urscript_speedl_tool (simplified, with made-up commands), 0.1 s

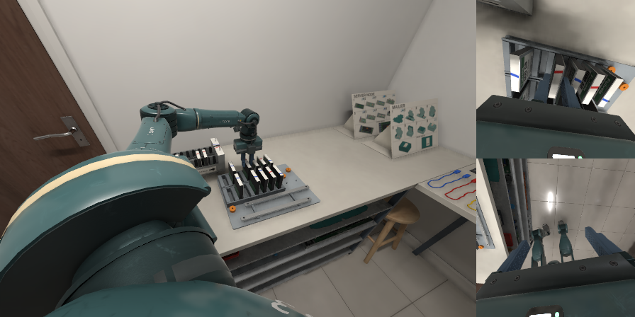R 370 225 29, 0 100 0, 59 0 -81, 110. L 40 434 561, 0 100 0, 95 0 32, 23. Base. Head 54 36. Camera 538, 0 59 81, 100 0 0

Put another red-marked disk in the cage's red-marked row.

right: speedl(in_tool([0.000, 0.000, 0.000, 0.00, 0.00, 0.00]), a=5)
right: rq_move(0)
left: speedl(in_tool([0.001, 0.000, 0.019, 0.00, 0.00, 0.00]), a=5)
left: rq_move(201)
set_base([0.000, 0.000, 0.00])
set_head([0.00, 0.00])
